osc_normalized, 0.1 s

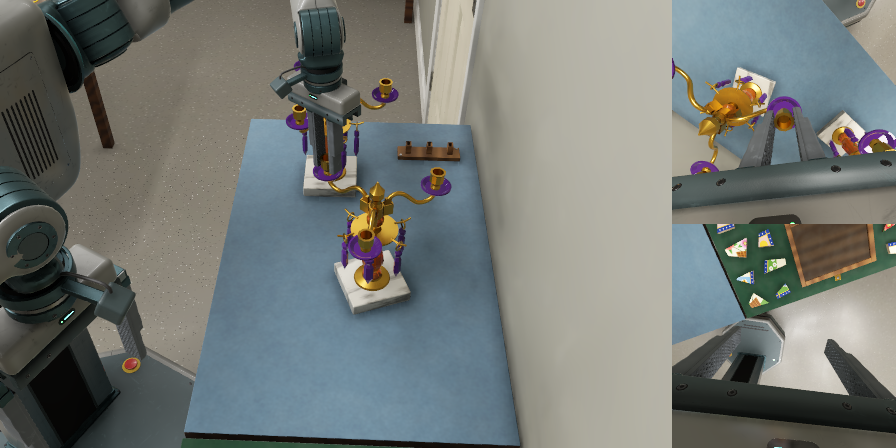R 478 -211 1179, 0 0 -100, 0 -100 0, 128. L 397 418 1007, 6 -1 -100, -98 21 -6, 28. Base. Camera 893 -414 1821, -35 61 -71, 87 50 0

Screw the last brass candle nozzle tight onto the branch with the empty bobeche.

[0.000, 0.000, 0.000, 0.000, 0.000, 0.000, -1.00, 0.000, 0.000, 0.000, 0.025, -0.005, -0.325, 0.70, 0.000, 0.000, 0.000]
